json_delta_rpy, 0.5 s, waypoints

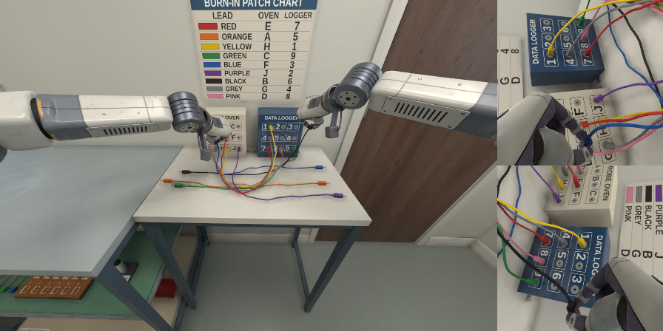R 694 -216 190, 60 -39 -70, 54 84 -1, 1, tips 16 35 124, 16 57 126, 7 45 63, -10 43 56, -22 42 51. L 681 120 136, 61 36 -71, -51 86 0, 0, tips 15 -37 124, 16 -59 125, 7 -45 63, -10 -43 56, -22 -42 51. Base. Head 0 34. Camera 138 0 400, 83 0 -56, 0 -100 0

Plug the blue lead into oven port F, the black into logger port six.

{"right": {"position": {"x": 34.5, "y": 23.6, "z": -46.9}, "rotation": {"roll": 0.1, "pitch": 0.3, "yaw": 21.8}, "grip": 0.00, "thumb": {"thumb_x": 1.7, "thumb_y": 16.7, "thumb_z": -6.1}, "index": {"index_x": 3.1, "index_y": -17.7, "index_z": -7.1}, "middle": {"middle_x": 0.0, "middle_y": 0.0, "middle_z": -0.2}, "ring": {"ring_x": -0.1, "ring_y": 0.1, "ring_z": -0.4}, "little": {"little_x": 0.3, "little_y": 0.0, "little_z": 0.0}}, "left": {"position": {"x": 30.8, "y": -63.8, "z": -20.4}, "rotation": {"roll": -0.3, "pitch": 0.1, "yaw": -21.4}, "thumb": {"thumb_x": 2.0, "thumb_y": -17.0, "thumb_z": -6.0}, "index": {"index_x": 3.2, "index_y": 17.1, "index_z": -6.9}, "middle": {"middle_x": 0.0, "middle_y": 0.0, "middle_z": -0.3}, "ring": {"ring_x": -0.4, "ring_y": -0.3, "ring_z": -0.3}, "little": {"little_x": 0.4, "little_y": -0.1, "little_z": -0.3}}, "head": {"pan": -0.1, "tilt": 0.0}}
